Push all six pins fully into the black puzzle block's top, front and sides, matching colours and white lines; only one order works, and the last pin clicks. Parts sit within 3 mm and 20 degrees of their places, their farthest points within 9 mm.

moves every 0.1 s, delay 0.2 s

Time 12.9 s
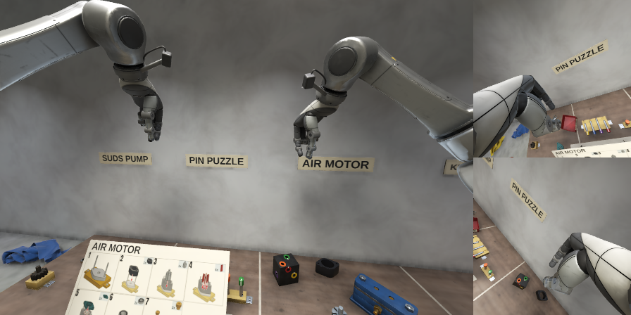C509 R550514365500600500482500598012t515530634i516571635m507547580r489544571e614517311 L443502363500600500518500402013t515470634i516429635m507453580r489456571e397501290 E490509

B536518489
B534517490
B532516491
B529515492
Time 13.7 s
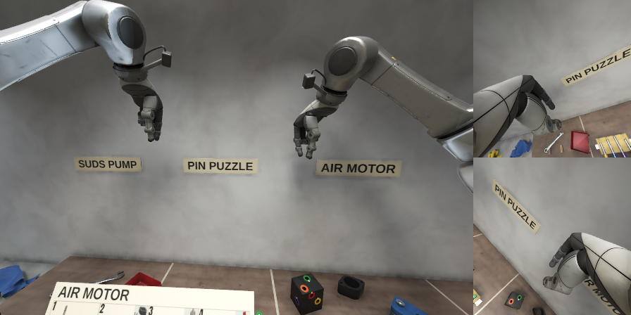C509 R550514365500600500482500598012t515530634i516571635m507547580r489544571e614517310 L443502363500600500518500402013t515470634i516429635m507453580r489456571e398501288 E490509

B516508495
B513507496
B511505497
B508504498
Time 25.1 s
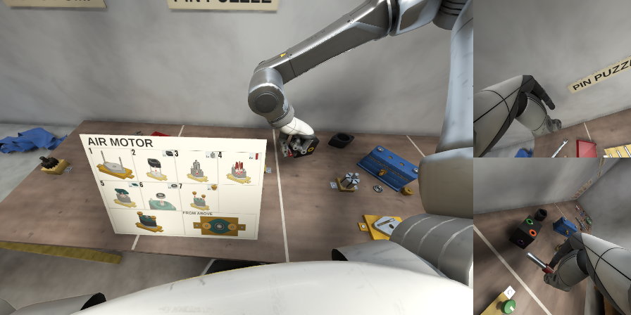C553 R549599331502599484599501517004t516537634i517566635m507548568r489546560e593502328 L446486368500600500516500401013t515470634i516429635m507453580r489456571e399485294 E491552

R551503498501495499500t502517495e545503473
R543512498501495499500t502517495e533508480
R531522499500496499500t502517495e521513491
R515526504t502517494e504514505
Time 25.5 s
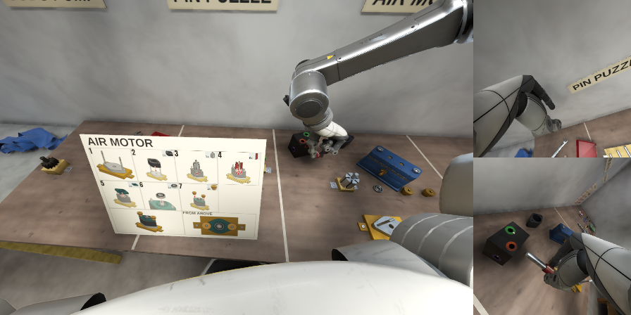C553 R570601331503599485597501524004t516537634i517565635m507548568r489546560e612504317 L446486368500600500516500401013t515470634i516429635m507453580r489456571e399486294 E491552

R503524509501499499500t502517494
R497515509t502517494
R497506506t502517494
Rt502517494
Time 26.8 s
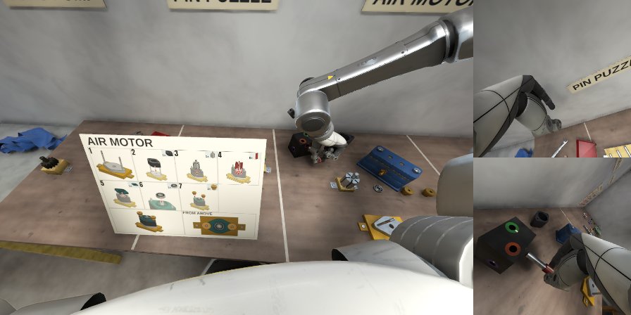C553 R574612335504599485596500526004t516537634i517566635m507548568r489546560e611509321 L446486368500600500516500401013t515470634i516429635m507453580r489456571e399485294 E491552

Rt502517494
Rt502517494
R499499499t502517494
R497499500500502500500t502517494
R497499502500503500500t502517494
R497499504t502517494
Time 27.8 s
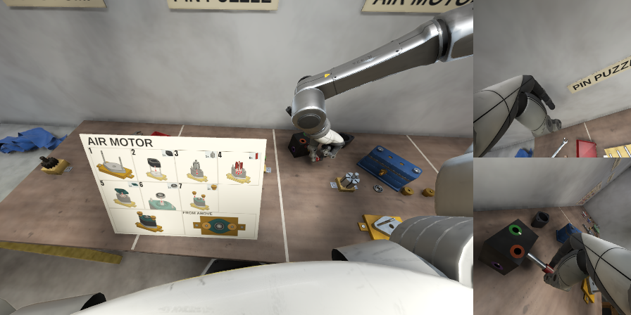C553 R572612337504599485597500523004t516537634i517566635m507548568r489546560e610509322 L446486368500600500516500401013t515470634i516429635m507453580r489456571e399485294 E491552

R498499505t502517494
R499500504
R499499503
hold
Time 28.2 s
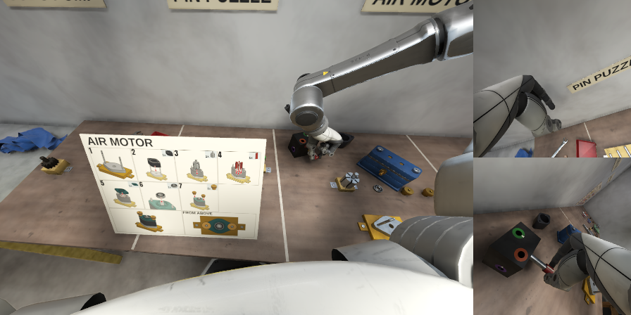C553 R572611340503599484597500523004t516537634i517565635m507548568r489546560e609510323 L446486368500600500516500401013t515470634i516429635m507453580r489456571e399485294 E491552

hold
hold
R499499502
R498499504
R498499506
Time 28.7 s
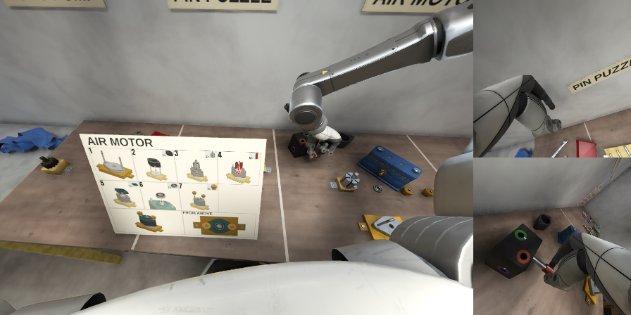C553 R571611340503599485597500523004t516537634i517565635m507548568r489546560e609510323 L446486368500600500516500401013t515470634i516429635m507453580r489456571e399485294 E491552

R497499507
R497499508
R498499508
R498499508
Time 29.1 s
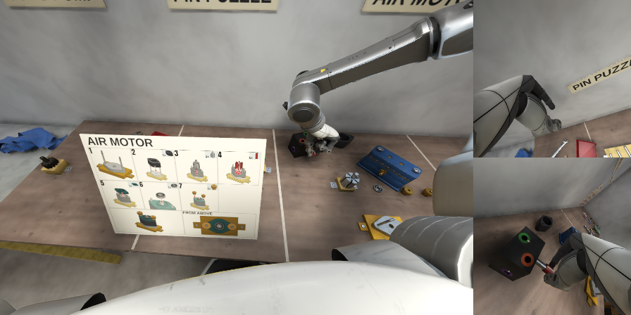C553 R570611344504599484597500523004t516537634i517565635m507548568r489546560e607510324 L446486368500600500516500401013t515470634i516429635m507453580r489456571e399485294 E491552

R497499508
R497499507
R498499507
R498499507
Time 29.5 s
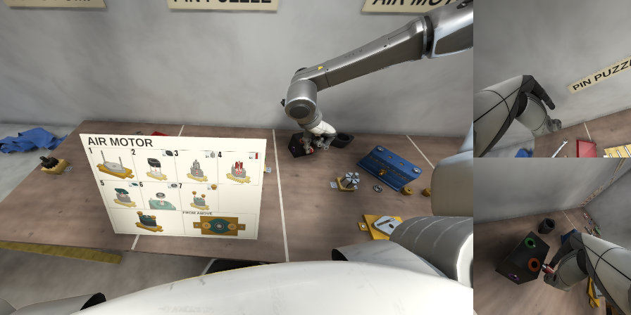C553 R569611347503599484597500523004t516537634i517565635m507548568r489546560e606510325 L446486368500600500516500401013t515470634i516429635m507453580r489456571e399485294 E491552

R498499506
hold
Rt502513496i502488496
Rt501504499i501496499
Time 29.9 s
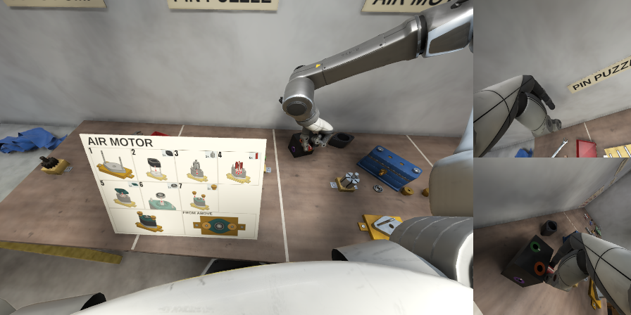C553 R569611349504599484597500523004t516537634i517565635m507548568r489546560e605511326 L446486368500600500516500401013t515470634i516429635m507453580r489456571e399485294 E491552

Rt500499500i500501500
hold
Ri500501500
Rt500500499i500501500
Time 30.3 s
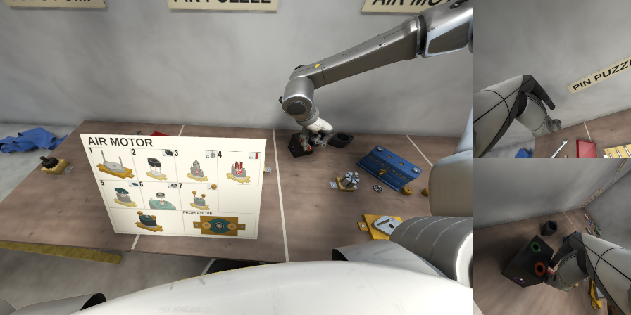C553 R569611350503599484597500523006t516535634i517567635m507548568r489546560e605511326 L446486368500600500516500401013t515470634i516429635m507453580r489456571e399486294 E491552

Rt500498500i500503500
Rt500497500
Ri500501500
Rt500497500m500499505r500498504
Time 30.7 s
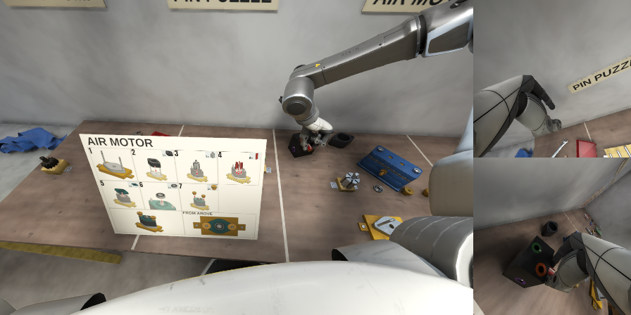C553 R569611350503599485597500523009t516534634i517569635m507548568r489546560e605511325 L446486368500600500516500401013t515470634i516429635m507453580r489456571e399485294 E491552

Rm500499506r500497507
Ri500501500m500499509r500497507
Ri499501500r500499506
Rm499500505r500500505
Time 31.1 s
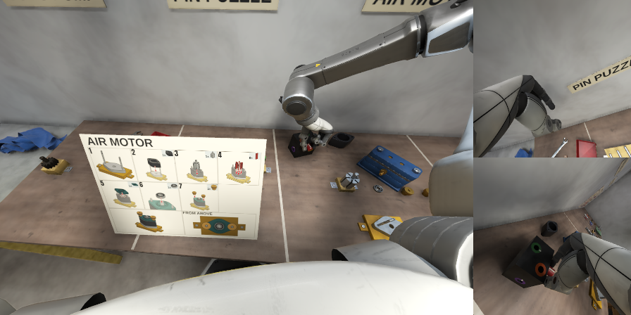C553 R569611350503599485597500523012t515531634i517570635m507547573r489544565e605511325 L446486368500600500516500401013t515470634i516429635m507453580r489456571e399485294 E491552

hold
Rm500500502
R500498495
R502496490
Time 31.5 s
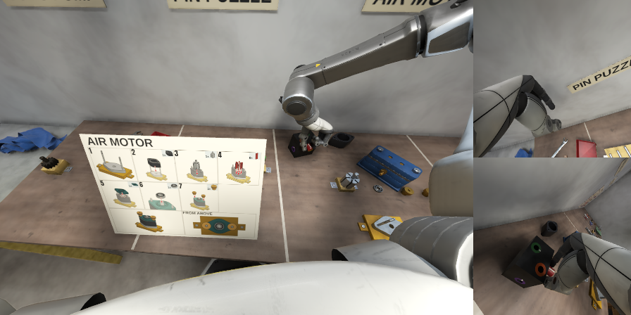C553 R569611350503599485597500523012t515531634i516571635m507547579r489543571e605511325 L446486368500600500516500401013t515470634i516429635m507453580r489456571e399485294 E491552

R503485485e505490492
R501475483500501500500e505484489
R485471487500502500500
R467475493499503500500
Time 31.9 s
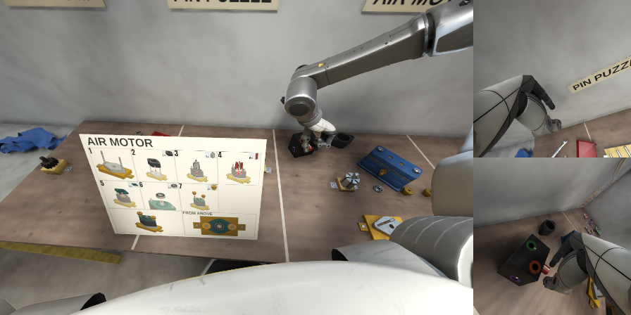C553 R570607345503599485597500523012t515531634i516571635m507547579r489543571e608506321 L446486368500600500516500401013t515470634i516429635m507453580r489456571e399485293 E491552

R453485496499504499500
R447494496499504499500
R446499495499504500500e451502524
R447499495500504501500e451502520
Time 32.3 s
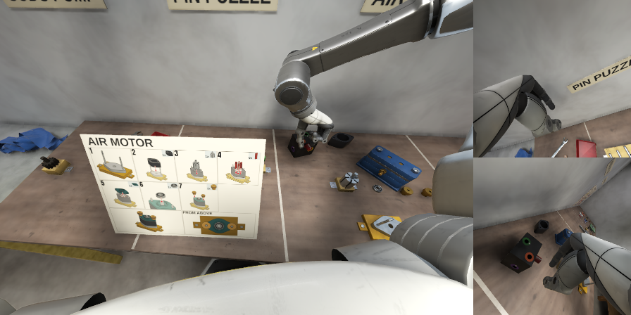C553 R555599343503599485598500518012t515531634i516571635m507547579r489543571e594504329 L446486368500600500516500401013t515470634i516429635m507453580r489456571e399486294 E491552

R447499494500504501500e452505517
R447499494500504501500e452507515
R447500495500504501500e452508512
R447500495500504501500
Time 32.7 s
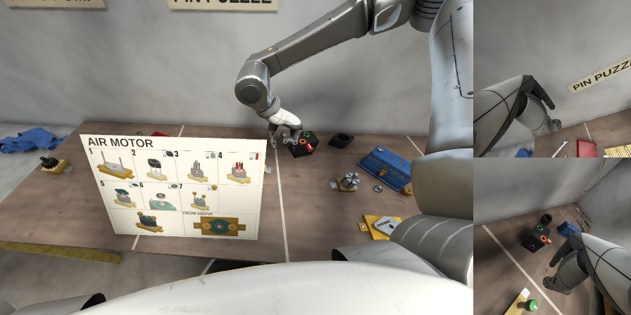C553 R529599340502599484599499512012t515531634i516571635m507547579r489543571e573505336 L446486368500600500516500401013t515470634i516429635m507453580r489456571e399485294 E491552

R447500495500504501500
R447499495500504501500
R447499495500504501500
R448500495500503501500e453511499
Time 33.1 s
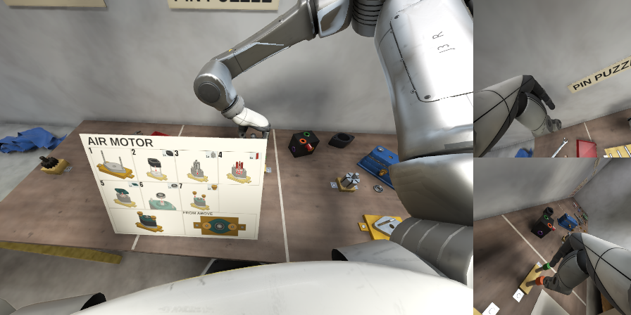C553 R509599338502599483600499506012t515531634i516571635m507547579r489543571e553508339 L446486368500600500516500401013t515470634i516429635m507453580r489456571e400485293 E491552

R448500495500503501500e453511496
R448499495500504501500e454513494
R448500495500504501500e454515492
R450504496500504501500
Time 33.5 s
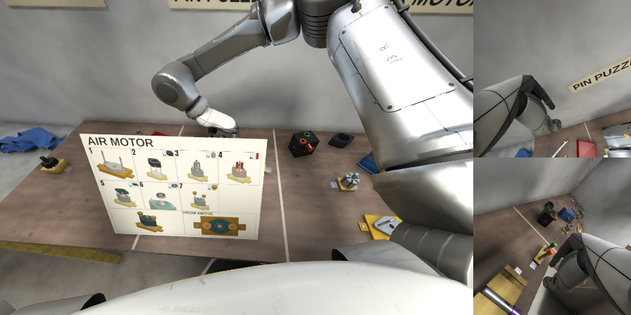C553 R486598336501598483600499501012t515531634i516571635m507547579r489543571e532513337 L446486368500600500516500401013t515470634i516429635m507453580r489456571e400485293 E491552

R458515497501504501500
R469525497501503501500
R484526498
R496520500500501502500
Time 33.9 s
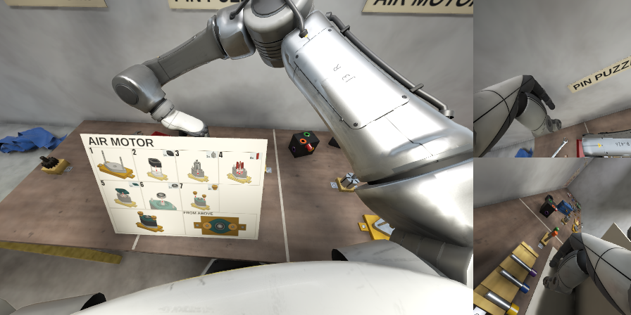C553 R465604334500598482600499495012t515531634i516571635m507547579r489543571e515522333 L446486368500600500516500401013t515470634i516429635m507453580r489456571e400485294 E491552

R501510501
R502503500
hold
hold
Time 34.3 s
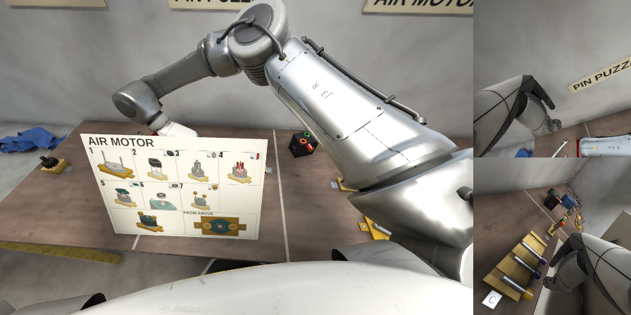C553 R463610334499598482600500494012t515531634i516571635m507547579r489543571e513527333 L446486368500600500516500401013t515470634i516429635m507453580r489456571e400485293 E491552

hold
hold
hold
R503499500
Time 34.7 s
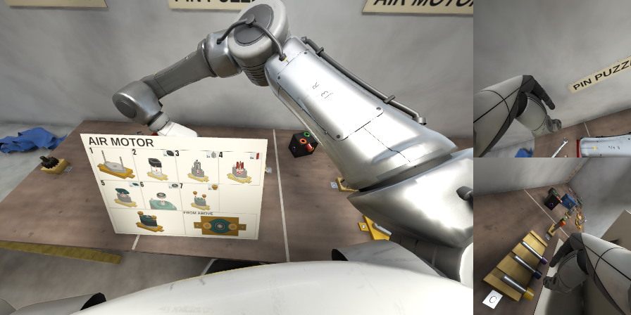C553 R463610334499598482600500494012t515531634i516571635m507547579r489543571e514527333 L446486368500600500516500401013t515470634i516429635m507453580r489456571e400485294 E491552

hold
hold
hold
R501503499
R501506499
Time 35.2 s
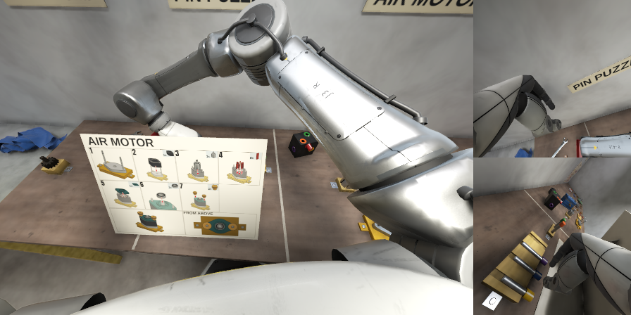C553 R463610335499598482600500494012t515531634i516571635m507547579r489543571e514526333 L446486368500600500516500401013t515470634i516429635m507453580r489456571e400485294 E491552

R501511499
R501514499
R501514499
R501513499
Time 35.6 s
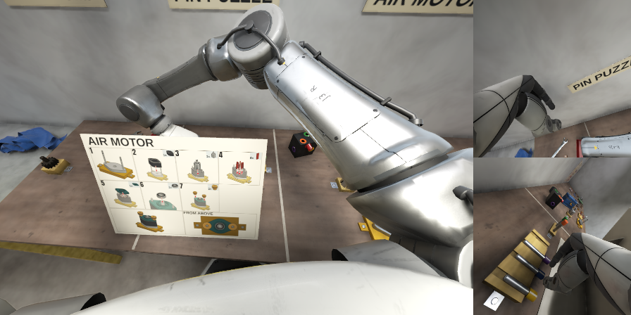C553 R463615335499598482600500494012t515531634i516571635m507547579r489543571e513530334 L446486368500600500516500401013t515470634i516429635m507453580r489456571e400485294 E491552

R502511499
R502509499501500500500
R501507499
R501504499
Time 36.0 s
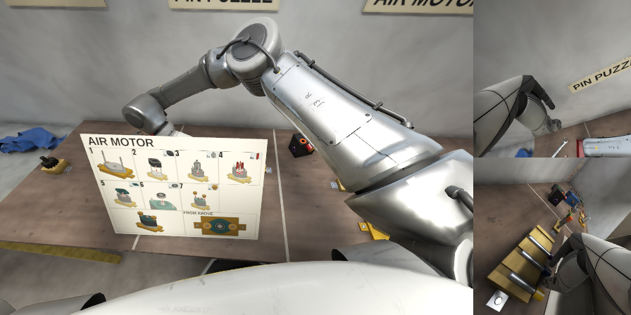C553 R463620335499598483600500494012t515531634i516571635m507547579r489543571e512533334 L446486368500600500516500401013t515470634i516429635m507453580r489456571e400485294 E491552

R501501499
hold
Rt500501500i500499500
Rt501504500i501496500
hold
Rt500504500i500496500
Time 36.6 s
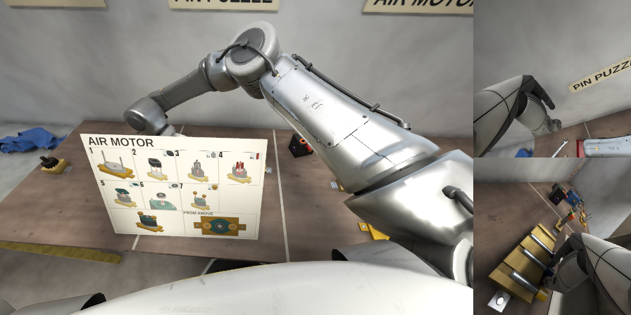C553 R463621335499599483600500494012t515531634i516571635m507547579r489543571e512534334 L446486368500600500516500401013t515470634i516429635m507453580r489456571e400485294 E491552

Rt501503500i500496500
Rt501504500i500496500
Rt500502499i500497499
Rt500509497i501491497m500500498r500500498
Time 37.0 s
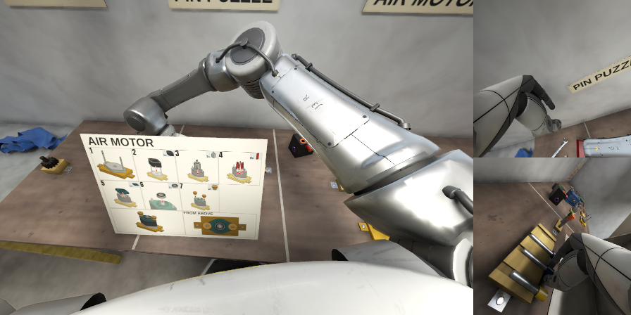C553 R463621335499599483600500494006t516535634i517567636m507547580r489543571e512534334 L446486368500600500516500401013t515470634i516429635m507453580r489456571e400485294 E491552

Rt501515495i502485495m500500496r500500497
Rt502517494i503484494r500500497
Rt502517494m500500497r500500497
Rt502517494m500500497r500500497
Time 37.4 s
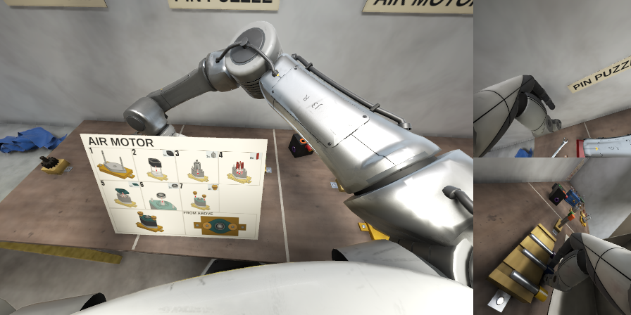C553 R463621335499599483600500494004t516536634i517564635m507547576r489543568e512534334 L446486368500600500516500401013t515470634i516429635m507453580r489456571e400485294 E491552

Rt501517495m500500497r500500497
Rt501516495i502484494m500500497r500500497
Rt501516495m500500497r500501497
Rt501517495m500500497r500501497
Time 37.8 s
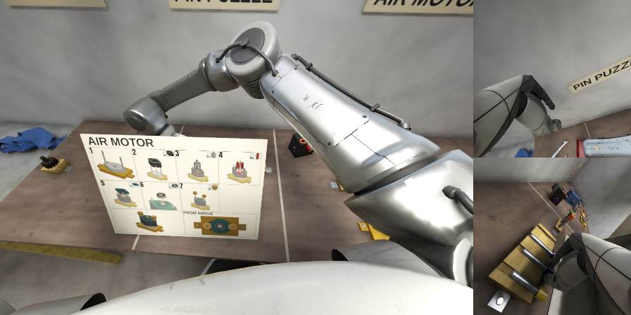C553 R463621335499599483600500494003t516536634i517565635m507547573r489543565e512534334 L446486368500600500516500401013t515470634i516429635m507453580r489456571e400485294 E491552

R501494499t502517495m500500497
R501487499t502517495m500501497r500501498
R503476499t502517494
R506467500500499500500t502517494r500501499
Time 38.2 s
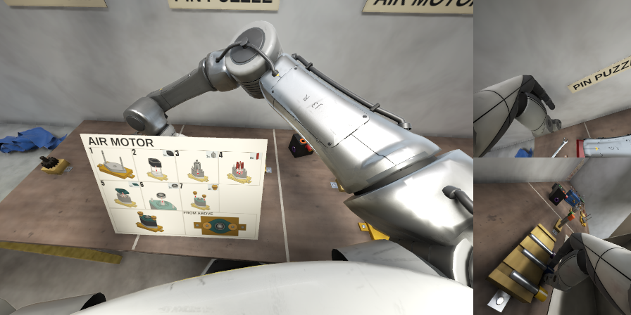C553 R463620335499599483600500494004t516536634i517565635m507547570r489544562e512532334 L446486368500600500516500401013t515470634i516429635m507453580r489456571e400485293 E491552

R513462502500495500500t502517494r500502499
R522463504500492500500t501516494e519470502
R533471507500488500500t501516494e527469503
R543480510500484500500t501517494
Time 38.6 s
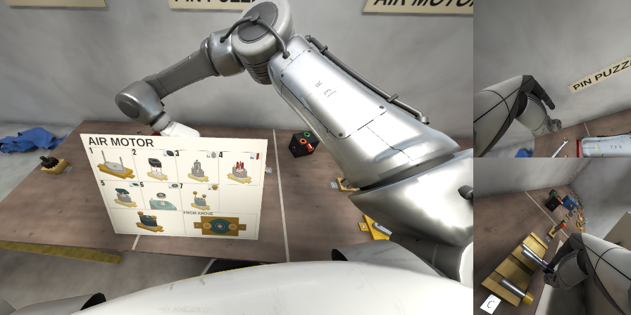C553 R467606336499599483600500499004t516536634i517565635m507548568r489546560e519520334 L446486368500600500516500401013t515470634i516429635m507453580r489456571e400485294 E491552

R548489512499482500500t501517495
R550495512499481499500t501517495
R550499512500481499500t501517495
R551499512501481499500t501517494
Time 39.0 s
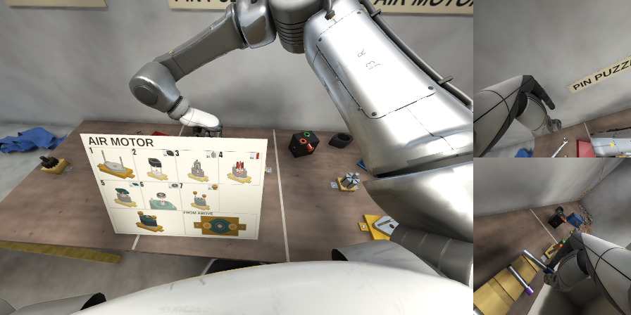C553 R488599341503599483597501526004t516536634i517565635m507548568r489547560e536510337 L446486368500600500516500401013t515470634i516429635m507453580r489456571e400485294 E491552

R551499512501481500500t501517494e544486500
R551499511500481500500t501517494e545487497
R550500511500481499500t501517494e547490496
R550500512500482499500t501517494e547491493
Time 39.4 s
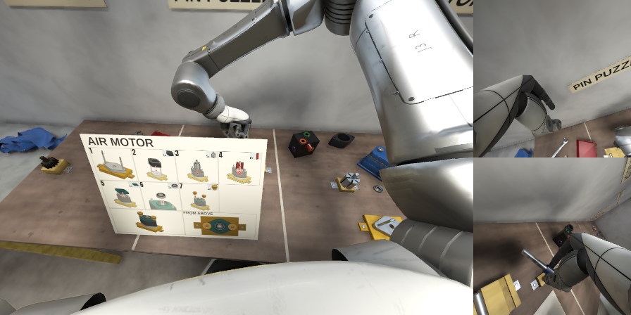C553 R509599347507599485585501552004t516536634i517565635m507548568r489547560e556504337 L446486368500600500516500401013t515470634i516429635m507453580r489456571e399486294 E491552

R550499512500482500500t501517494
R550499511501481500500t501517494
R550499511501481500500t501517494
R550499511501481500500t501517494
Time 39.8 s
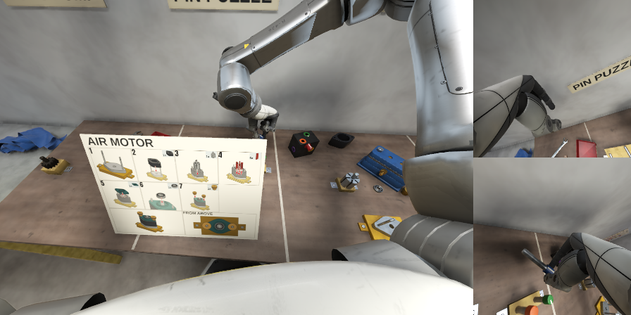C553 R531599352511599488567501574004t516536634i517565635m507548568r489547560e578500332 L446486368500600500516500401013t515470634i516429635m507453580r489456571e399485293 E491552

R549499511501482500500t501517494
R549499511501482499500t501517494e553501471
R549499511500481499500t501517494e555502465
R549499511500481500500t501517494e556507460
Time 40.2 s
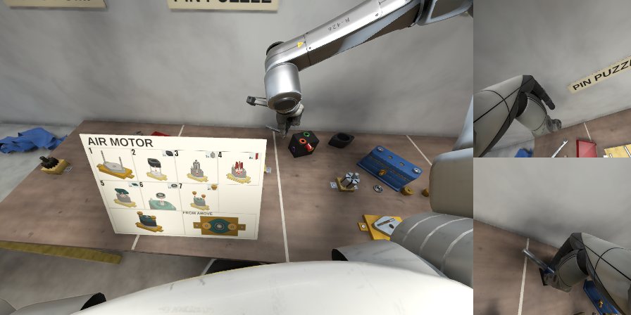C553 R552599358514599492544501590004t516536634i517565635m507548568r489547560e603499321 L446486368500600500516500401013t515470634i516429635m507453580r489456571e399485294 E491552

R550499511501482500500t501517494e553512457
R550499511501482500500t501517494e549515455
R549499511501481500500t501517494e546522453
R549499511501481500500t501517494e541525453
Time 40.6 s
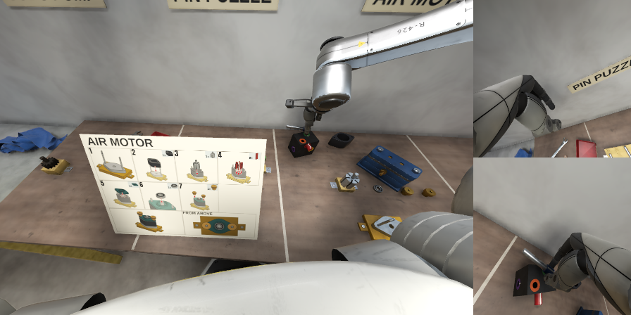C553 R573599364515599496517501598004t516536634i517565635m507548568r489547560e626504302 L446486368500600500516500401013t515470634i516429635m507453580r489456571e399486294 E491552

R549500511501481500500t501517494
R546504510500481500500t501517494
R536516508500484500500t501517494
R524527506501487501500t501517494
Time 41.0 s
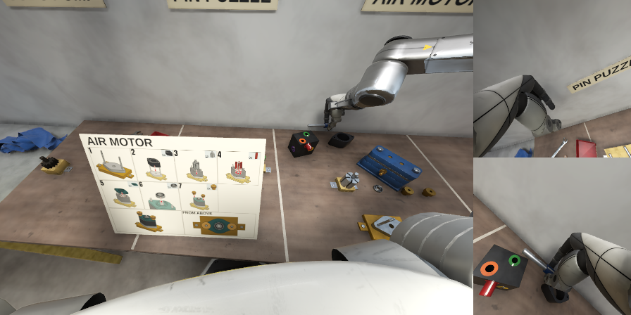C553 R592600369515599501492500600004t516536634i517565635m507548568r489547560e641513283 L446486368500600500516500401013t515470634i516429635m507453580r489456571e399485294 E491552

R507529501501491501500t501517494
R494525497501495500500t501517494
R488515496t501517494
R491506497t501517494
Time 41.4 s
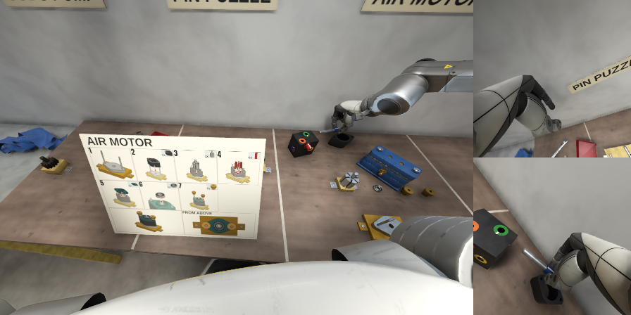C553 R599612371515599504475500597004t516536634i517565635m507548568r489547560e642517284 L445486369500600500516500401013t515470634i516429635m507453580r489456571e399486294 E491552

R495501498500500500500t501517494
Rt501517494
Rt501517494
Rt501517494
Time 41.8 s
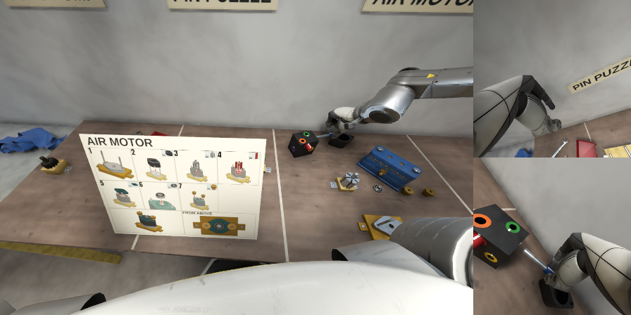C553 R597614370515599504474500597004t516536634i517565635m507548568r489547560e641517286 L445486368500600500516500401013t515470634i516429635m507453580r489456571e399485294 E491552

Rt501517494
Rt501517494
R498498498t501517494
R497498498t501517494
R497498498t501517494
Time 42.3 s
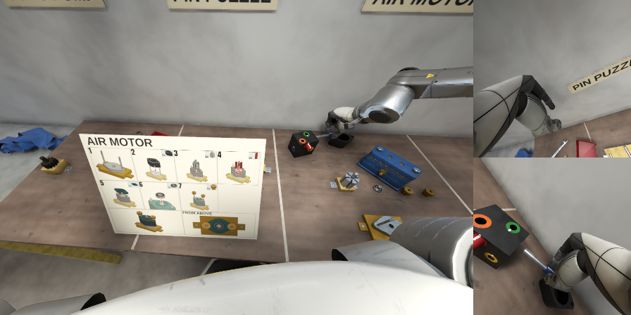C553 R597614370515599504475500597004t516536634i517565635m507548568r489547560e641517286 L445486368500600500516500401013t515470634i516429635m507453580r489456571e399485294 E491552

Rt501517494
Rt501517494
Rt501517494
Rt501517494
R498499498500498500500t501517494
R496499498500497500500t501517494
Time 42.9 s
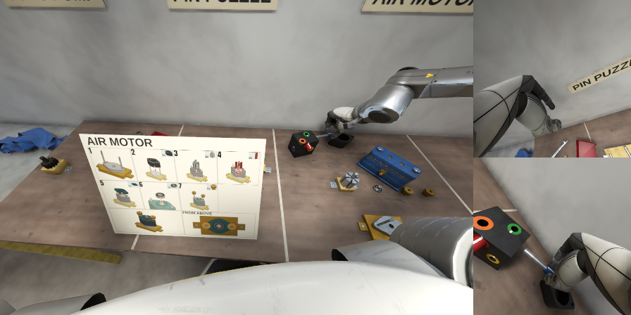C553 R597614370515599504475500597004t516536634i517565635m507548568r489547560e641516286 L445486368500600500516500401013t515470634i516429635m507453580r489456571e399485294 E491552

R494498498500497500500t501517494
R493498497t501517494
R493499497500499500500t501517494
R493499497t501517494
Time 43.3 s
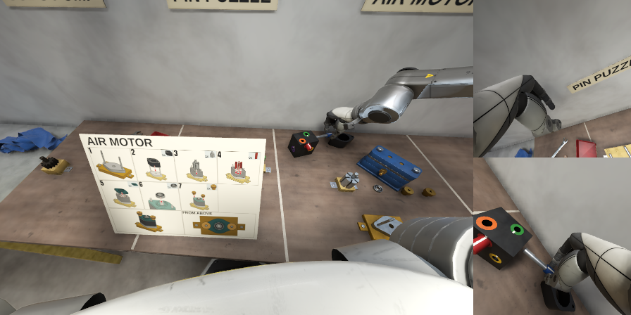C553 R595614369514599504471500596004t516536634i517565635m507548568r489547560e641516286 L445486368500600500516500401013t515470634i516429635m507453580r489456571e399485294 E491552

R494499498t501517494
R495498498t501517494
Rt501517494
R498499498t501517494
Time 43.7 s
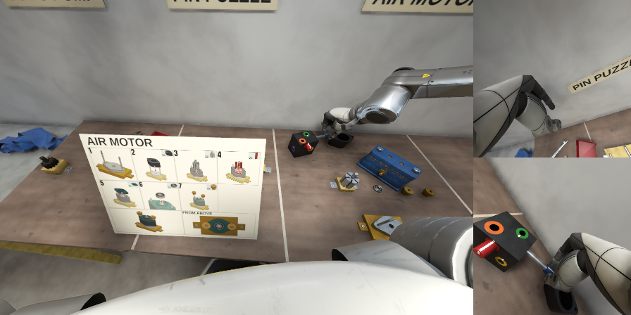C553 R593614369514599504470500596004t516536634i517565635m507548568r489547560e641516287 L445486368500600500516500401013t515470634i516429635m507453580r489456571e399485294 E491552

Rt501517494
Rt501517494
Rt501517494
R496498498t501517494
